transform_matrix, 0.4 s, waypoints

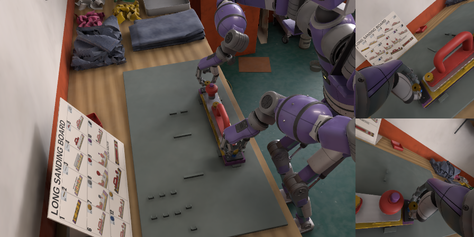R 426 -187 66, 0 1 -100, 89 -46 -1, 17, tips 13 30 124, 24 63 125, 5 62 124, -10 41 58. L 430 180 67, 0 1 -100, -99 14 1, 17, tips 16 -30 124, 24 -62 125, 6 -62 125, -10 -41 58. Base. Camera 695 856 915, -9 -71 -70, -98 19 -7
right matrix: 0.464 0.886 -0.001 0.426 0.886 -0.464 0.012 -0.187 0.010 -0.006 -1.000 0.066; gripper: 0.017; thumb: 0.013 0.030 0.124; index: 0.024 0.063 0.125; middle: 0.005 0.062 0.124; ring: -0.010 0.041 0.058
left matrix: -0.139 -0.990 -0.004 0.430 -0.990 0.139 0.012 0.180 -0.011 0.005 -1.000 0.067; gripper: 0.017; thumb: 0.016 -0.030 0.124; index: 0.024 -0.062 0.125; middle: 0.006 -0.062 0.125; ring: -0.010 -0.041 0.058
base: 0.000 0.000 0.000

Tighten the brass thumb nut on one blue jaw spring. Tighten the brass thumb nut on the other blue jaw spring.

right matrix: 0.908 0.419 0.004 0.427 0.419 -0.908 0.002 -0.185 0.005 0.000 -1.000 0.066; gripper: 0.002; thumb: 0.019 0.051 0.117; index: 0.023 0.054 0.122; middle: 0.006 0.053 0.121; ring: -0.010 0.042 0.056
left matrix: -0.715 -0.699 -0.004 0.429 -0.699 0.715 0.002 0.179 0.002 0.004 -1.000 0.067; gripper: 0.002; thumb: 0.017 -0.048 0.118; index: 0.023 -0.053 0.122; middle: 0.005 -0.051 0.120; ring: -0.010 -0.042 0.056
